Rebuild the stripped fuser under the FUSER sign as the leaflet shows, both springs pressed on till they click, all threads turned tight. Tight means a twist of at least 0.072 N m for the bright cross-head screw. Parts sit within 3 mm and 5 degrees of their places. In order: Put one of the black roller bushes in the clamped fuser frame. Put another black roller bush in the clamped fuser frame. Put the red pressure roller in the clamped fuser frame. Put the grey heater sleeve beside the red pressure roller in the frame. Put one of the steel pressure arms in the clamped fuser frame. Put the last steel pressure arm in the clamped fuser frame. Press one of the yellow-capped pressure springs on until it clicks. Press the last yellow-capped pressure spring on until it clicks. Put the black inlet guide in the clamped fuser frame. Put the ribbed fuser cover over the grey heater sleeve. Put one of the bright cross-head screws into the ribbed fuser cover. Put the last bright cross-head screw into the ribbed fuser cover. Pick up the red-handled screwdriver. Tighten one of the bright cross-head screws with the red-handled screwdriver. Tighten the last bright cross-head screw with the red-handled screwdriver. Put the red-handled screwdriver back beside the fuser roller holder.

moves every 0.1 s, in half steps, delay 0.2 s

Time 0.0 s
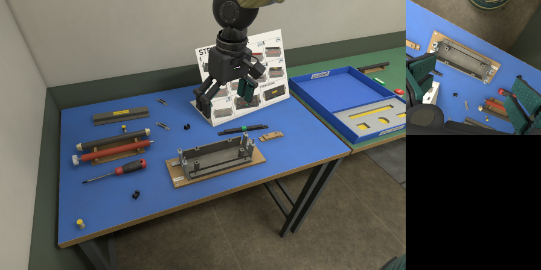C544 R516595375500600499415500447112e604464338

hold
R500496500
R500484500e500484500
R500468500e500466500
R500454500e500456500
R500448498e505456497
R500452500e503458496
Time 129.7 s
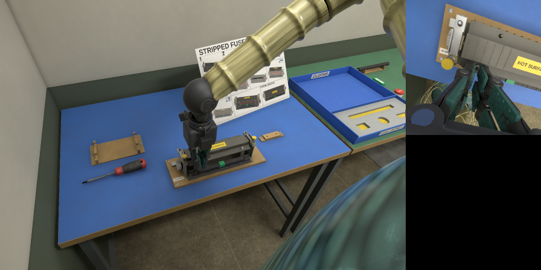C544 R501643373500600499593501538008e596520405

R498480500e509494498
R498488500
R500496500
R500500500502500500500
hold
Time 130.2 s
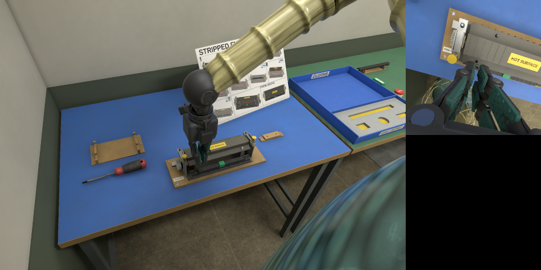C544 R501638373500600499593501538008e599517403

hold
R498508500494500501500
R498516500487500501500
R500524500490500500500
R500526498
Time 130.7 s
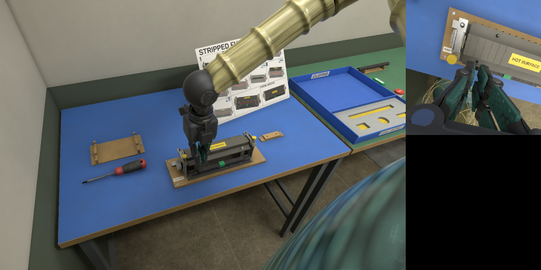C544 R501639372499600497593502538008e599518404

R498520498
R498512500
R500508500
R502508500
hold
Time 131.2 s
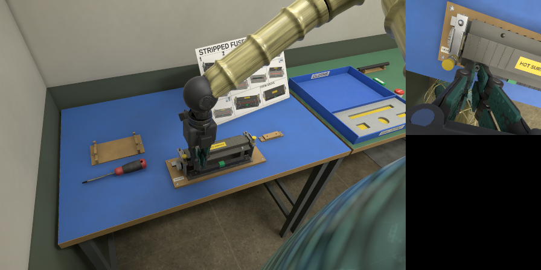C544 R500644372499600494593503538008e597521405

R500508500
hold
hold
R498500498500500502510
R500500498500500500507e508508502
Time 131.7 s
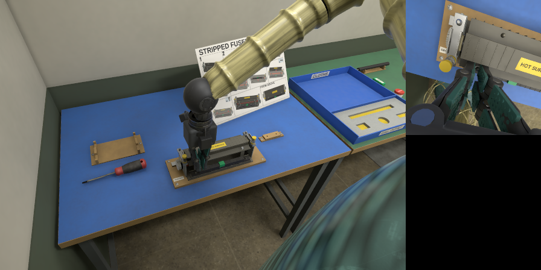C544 R501645373500600494593503538008e597521405

R500500500500500500500e504506501
Re502502500
hold
hold
hold
R500498498506500499509
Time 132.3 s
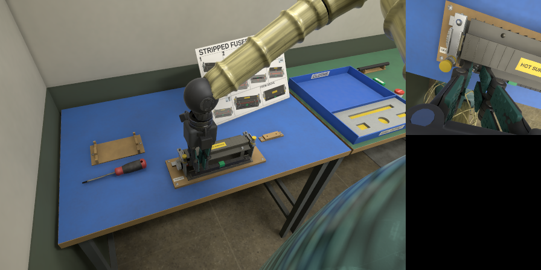C544 R501646373499600494593503537015e598522405

R501496496511500498485
R499496496508500500500
hold
hold
hold
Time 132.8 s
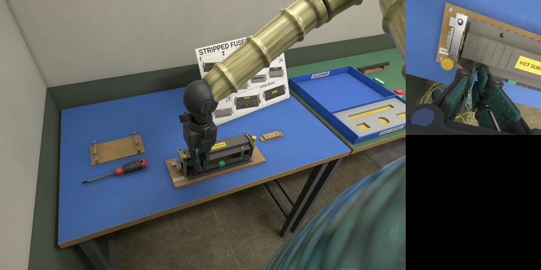C544 R501645372499600499593501537007e596521405

hold
R500502498
hold
hold
R500496500
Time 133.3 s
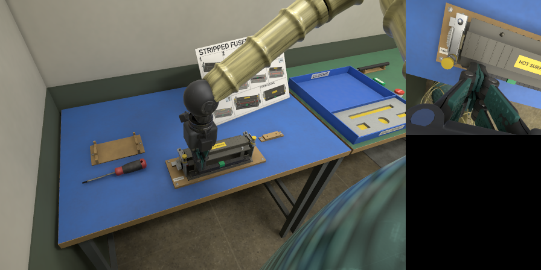C544 R501645372499600499593501537000e596520405

R500492500500500498516
hold
R498498498
hold
hold
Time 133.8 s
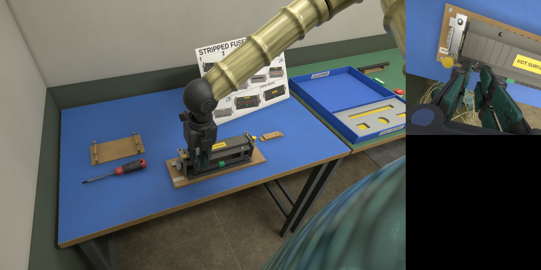C544 R501644372500600500593500537022e596520405

hold
R500504500
R498508500
R498508498
R500506498
hold
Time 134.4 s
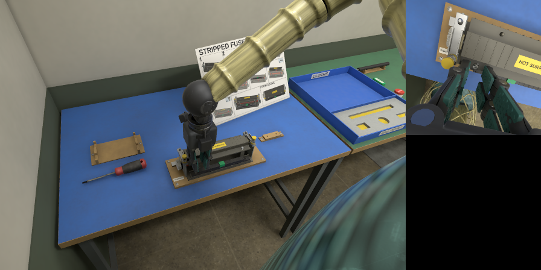C544 R501645372500600500593500537022e595520405

hold
R498500500500500500489
hold
hold
hold
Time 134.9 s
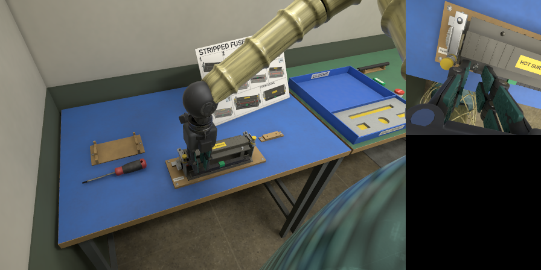C544 R501646372500600499593500537017e595520405

hold
R500500500
hold
hold
R500500502
hold
R500498500
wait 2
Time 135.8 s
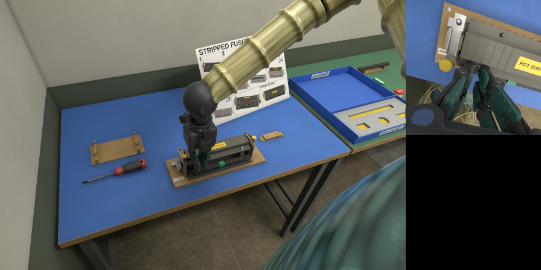C544 R501646372500600499593500537011e595520405

R500500498500500500504
hold
hold
R500498500
hold
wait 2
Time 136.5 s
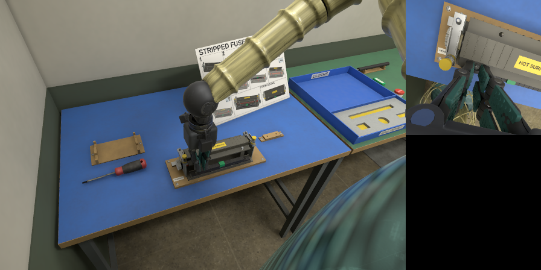C544 R501646372500600499593500537011e595520405

hold
R498484500
R498462500500504500537e516486493
R492430500500524500500e523474488
R481408502500546500500e518458483
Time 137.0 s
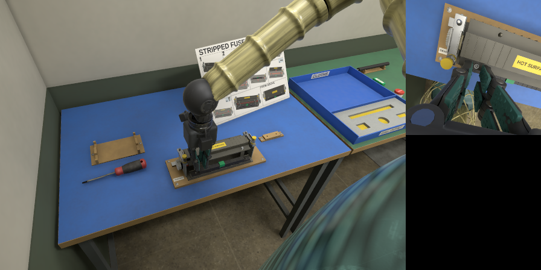C544 R501643373500600499593500537018e595519405

R452406506500556500500e487448485
R429428508500562500500e451456492
R403464512500564500500e412470500
R388500515500566500500e385486504
R387530515500566500500e374504504
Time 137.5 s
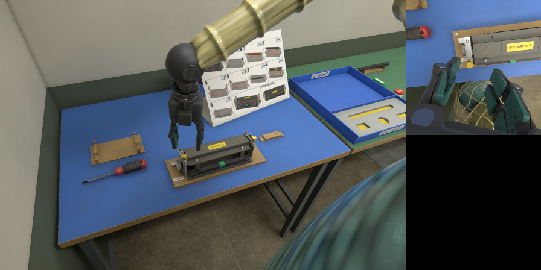C544 R489622374500600500600500491052e594509401

R389548514500566500500e373516502
R393560512500566500500e376526499
R399570514502566502500e384536496
R412580512502564502500e397544495
R429580510502560502500e409546493
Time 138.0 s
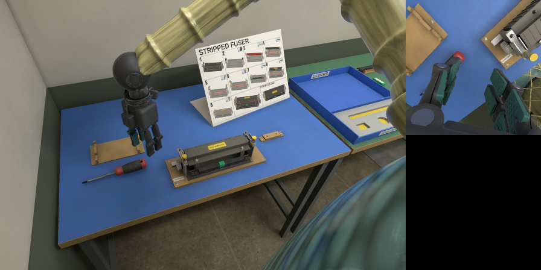C544 R459633377501600499575498434052e561510401

R454564507502546502500e442536496
R477542503502532502500
R494522501502518502500
hold
hold
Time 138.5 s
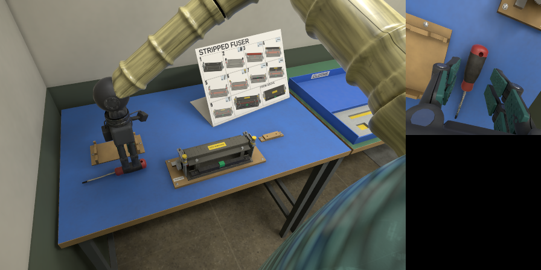C544 R445650379500600499540499408052e540520400

hold
R500514500
R500528500500498500500
R500536500
R500538500e491528504
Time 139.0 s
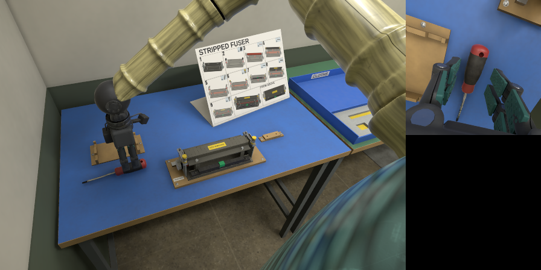C544 R445652379500600499539499408052e539521400

R500534498
R500528498
R500516498
hold
hold
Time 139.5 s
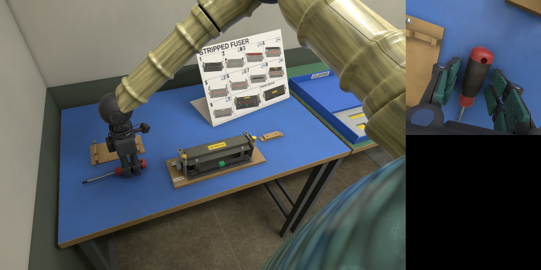C544 R445661379500600499540499408052e536527400

R500498500500500500477
hold
hold
hold
hold
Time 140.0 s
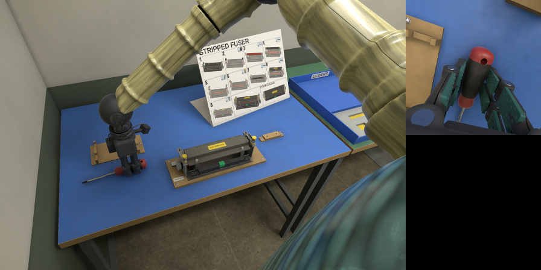C544 R445661379500600499540499408033e536527400

hold
R500486500500498500495
R502468502502492498500
R511448515506472491500e511468496
R522436529510452484500e513462495
R533434548512442482500e522456494
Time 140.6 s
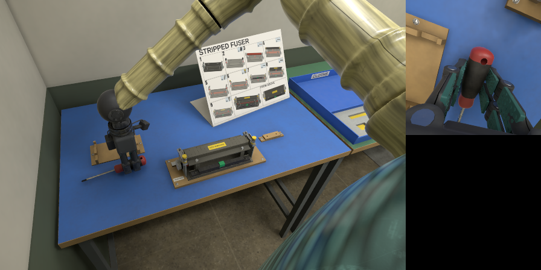C544 R446657380501600501545500410032e537525400

R542442562514440482500e529458496
R550450574515440485500
R555458579517440485500
R557466581521440488500e549462498
R556472583522438490500e557466500
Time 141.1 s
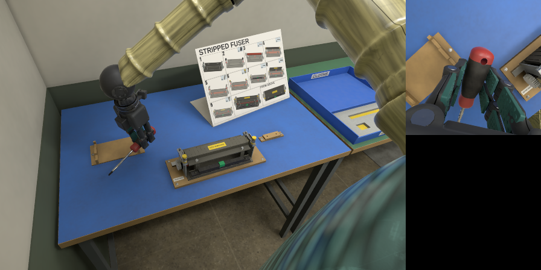C544 R456642396511598517585500447032e544514399

R556478583522440494500e565472501
R554484583521440496500e575476503
R553494577523440499500e578490506
R548504571522440501500e580496507
R534516552520448504500e568508508
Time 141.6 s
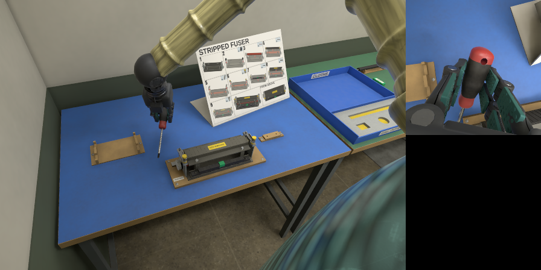C544 R471636418500592540600500501032e561505399

R521526529516458503500e551520511
R511530508508476502500
R506530493
R505518485
R506506483
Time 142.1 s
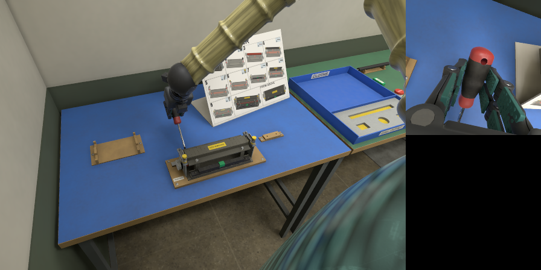C544 R478641428481586548593500537032e575508402

R508486479494500499500
R509472475487500495500
R510464471483500492500e513464486
R511466468481500492500
R510468469481500494500
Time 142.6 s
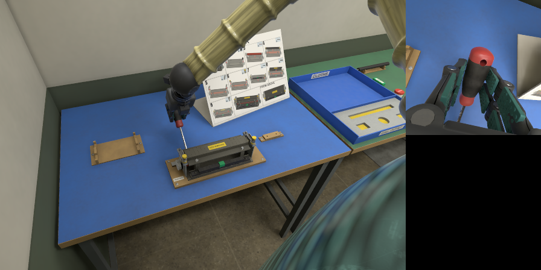C544 R480639422483589543593500537033e577506401

R510472469481500494500
R511472466483500492500
R512476464483500492500
R512478462481500494500e521494496
R514482462481500494500e523500499
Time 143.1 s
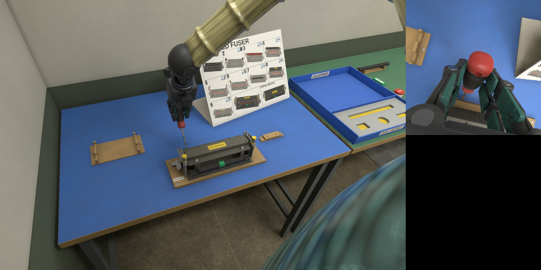C544 R483631414489595528593500538032e581498398

R516488462483500494500e519500498
R514490460481502494500e518506500
R515492458481502492500e516510503
R514498460481500492500
R514502462481500494500
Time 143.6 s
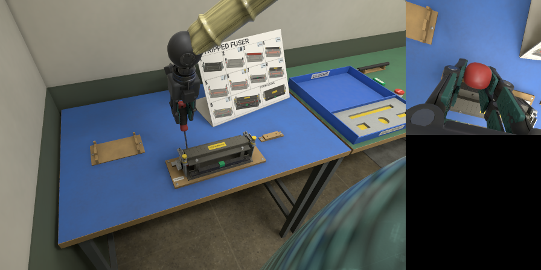C544 R487625404495599513593500537032e586496396

R514504464481500494500
R509508477487500495500
hold
hold
hold
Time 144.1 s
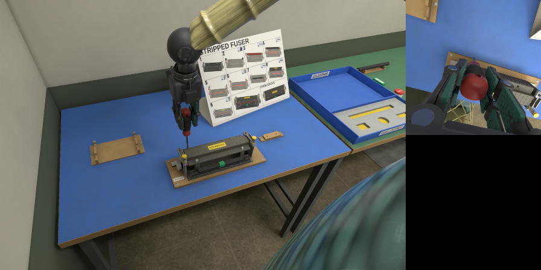C544 R490624396500600500593500538032e589497397

R499498506500500500490
R497486514
R505462517500496500500e526494493
R521442517500492500500e550490488
R552434527500488500500e581492482
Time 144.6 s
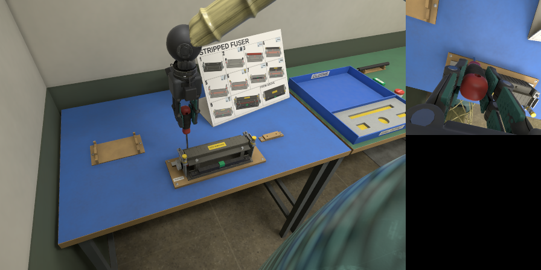C544 R490622398500600500592500538031e589497397

R578434537500484500500e607500477
R599444533500484498500e624510473
R610454521500484498500e629520468
R613464497500484498500e633532462
R612474474500484498500e629542458
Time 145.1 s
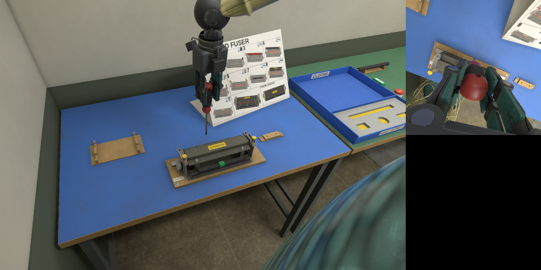C544 R509605406499600500587501550031e614497392

R600486453500484498500e620548456
R584494440499484496500e602558462
R556502448499488496500
R530508465498492498500
R512508484
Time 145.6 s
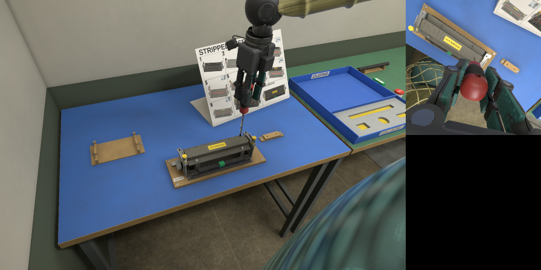C544 R535600397499600500578501562031e649510381

hold
R498500498
hold
hold
hold
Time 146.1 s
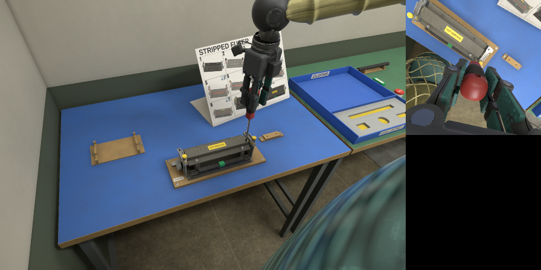C544 R538602394500600500577500564031e654514379

Re504510501
Re509526504
Re511536506
Re509534506
hold
hold
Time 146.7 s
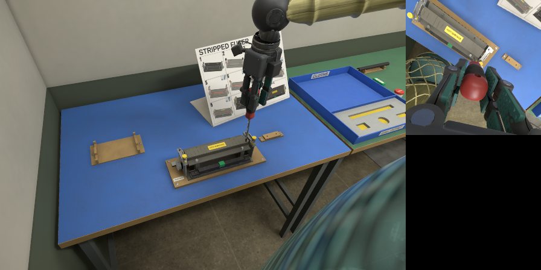C544 R538602394500600500577500564031e655519380

hold
hold
hold
R493506492
R486512487
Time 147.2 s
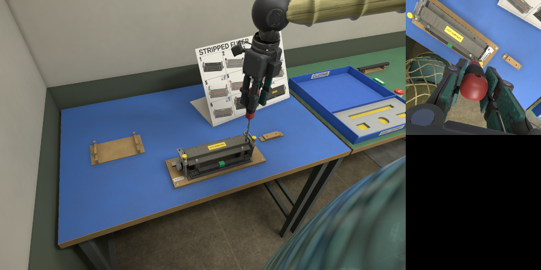C544 R538602394500600500577500564031e655521380

R486514489
R489516492e490500508
R495516495e494506507
R500512498
R500506498
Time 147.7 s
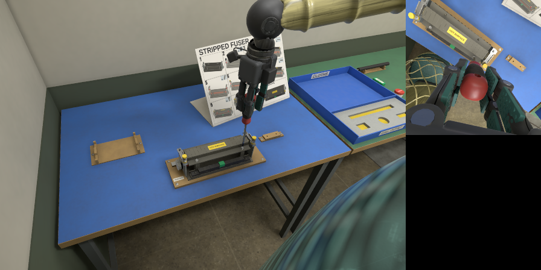C544 R535606391500600500577500564031e652519382

hold
hold
hold
R500502502500542500500
R500502502500584500500
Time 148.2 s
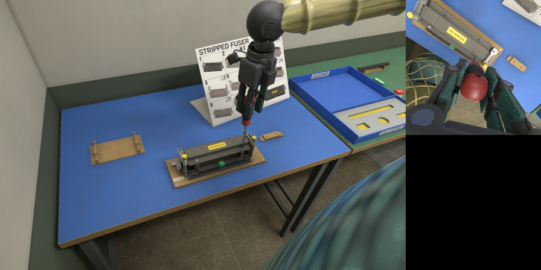C544 R535606391500600500577500564031e652520382

R500502502500600500500e496494499
R500500502500600500500
R502500502500602500500e496490497
R502500502500602500500e494494499
R498500502500602498500
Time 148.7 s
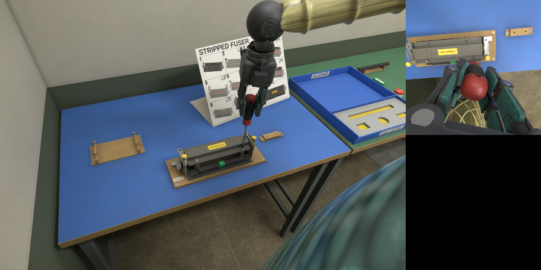C544 R535607392499600500600501491031e651518382

R498500502500600498500e496490501
R502500498502600500500
R502500498502600500500
R502500502500600500500e502494498
R502500500500600500500
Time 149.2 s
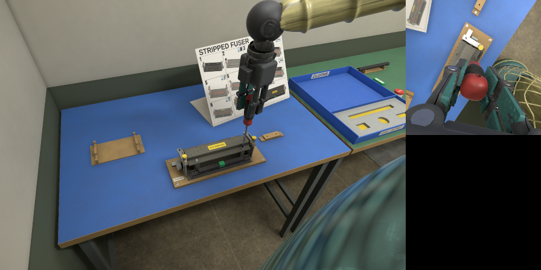C544 R536607392500600500549500413031e651516382

R503500496502600500500
R503500496502600500500e499490496
R502500500500602500500
R500500498500602500500e496488497
R500500498500600500500
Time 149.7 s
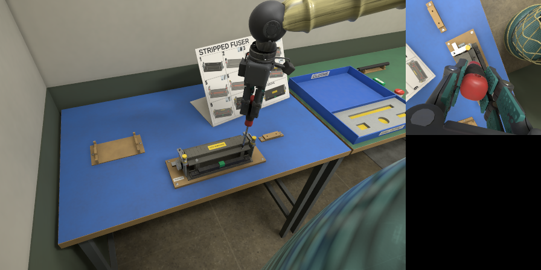C544 R537607392500600500457500410031e651514381

R501500496502600500500e495486497
R501500496502602500500e495486497
R500500498500602500500e493484496
R498500498500600500500e490482498
R496500497500600498500e488480500
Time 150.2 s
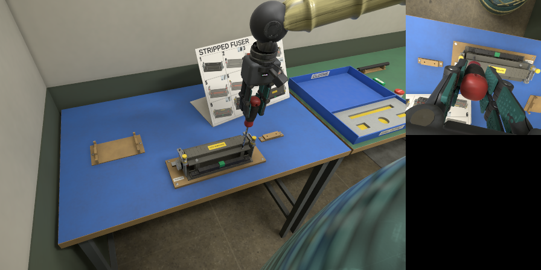C544 R537607392499600500401499483031e651510380

R495500495502600498500
R497500495502600500500e489476496
R496500497502598500500e495482497
R498500500500566500500
R498500502500526500500
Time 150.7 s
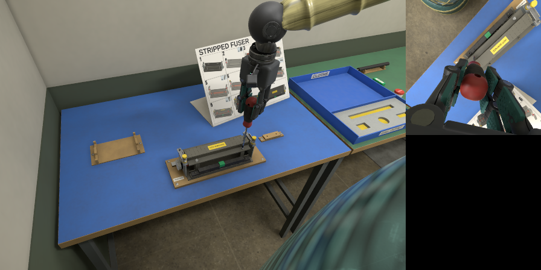C544 R537607391500600500429500571031e647504379

hold
hold
R500496498
R500496498502492500500
R500496498502458500500
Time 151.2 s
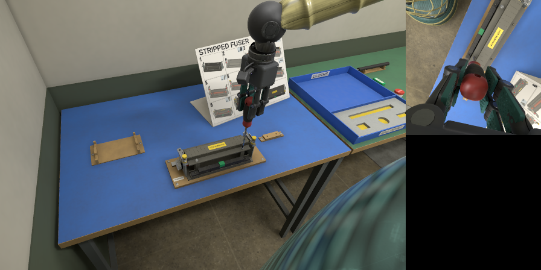C544 R536607391500600500445500584031e646502379

R502498502500420500500e512522502
R502498502500402500500
R502500500500400500500e519540506
R500500500500400498500e522560513
R498500502500400498500
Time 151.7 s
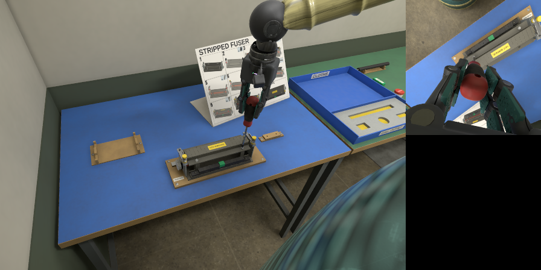C544 R537606391499600500407499538031e649505379

R501500504500398500500e505524503
R500498502500400500500e508518502
R500498502500400500500
R496498501500398498500e499510506
R494500501500400498500
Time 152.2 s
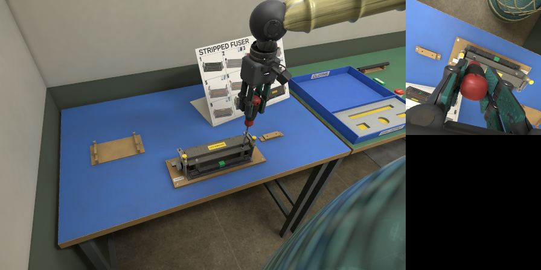C544 R537606392500600500416500446031e652515380

R498500500500400500500
R498498500500400500500
R498498500500398500500e502510502
R496500501500398500500
R496500499500398500500
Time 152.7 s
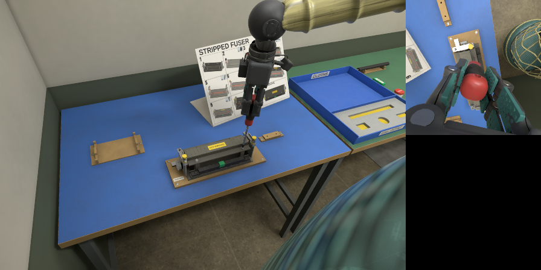C544 R536606392500600500495500400031e652517381

R498498500500400500500e495506503
R498498498502400500500
R497500495502398500500e500508502
R496500499500398500500
R496500499500400500500e497510504
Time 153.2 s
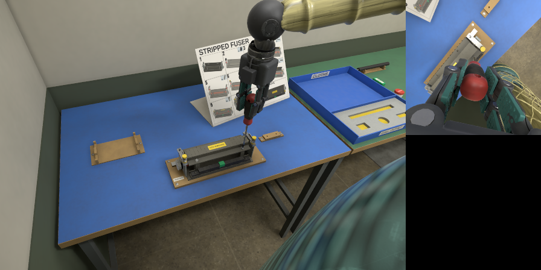C544 R536606392500600500579500439031e652519382

R499498496502400500500
R499498494502398500500
R498498498500398500500e500506502
R498500498500402500500
R500504498500434500500
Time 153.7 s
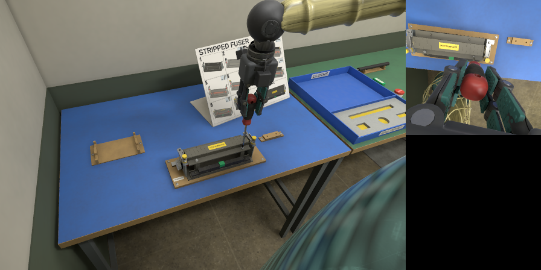C544 R535606392500600500595500530031e652521382

R500508498500476500500
R500508500500530500500e498502502
R498506502500576500500e493502503
R500506502500596500500
R500506502500602500500
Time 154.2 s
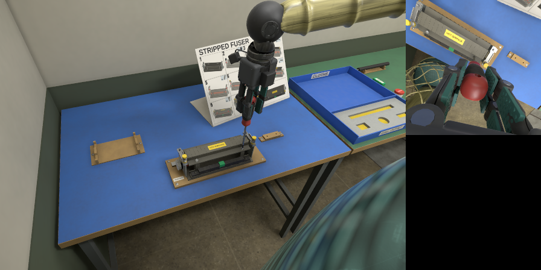C544 R535607392500600500587500549031e652522383

R500506502500604500500e500496500
R500506502500604500500
R500506502500604500500
R500506500502604500500e500500500
R500506500502602500500
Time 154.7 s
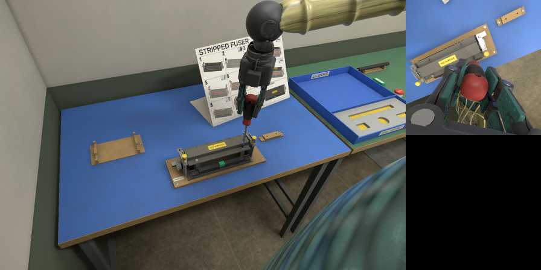C544 R535607392500600500591500458031e652520383

R504506503500602502500
R504506503500604502500
R500504498502604500500e502498498
R502504498502604500500
R504504499502604502500
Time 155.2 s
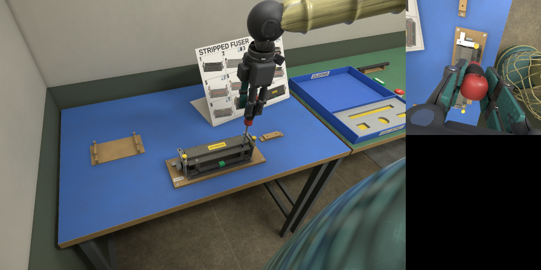C544 R536607392500600500518500402031e652518382

R504504499502604502500
R500504500500604500500e496492499
R496504499500602498500
R497504495502604498500e496490501
R501504496502604500500
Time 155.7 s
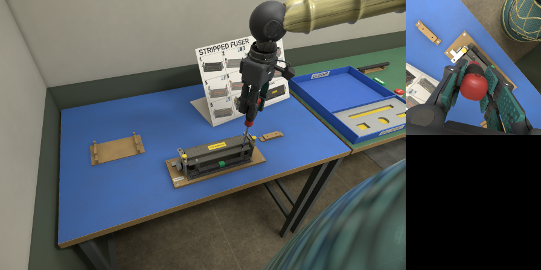C544 R537607392500600499430499429031e652517381

R503504496502604502500
R502504498500604502500e496494497
R498504498500604500500
R498504498500604500500e492484498
R498504498500602500500e490488500
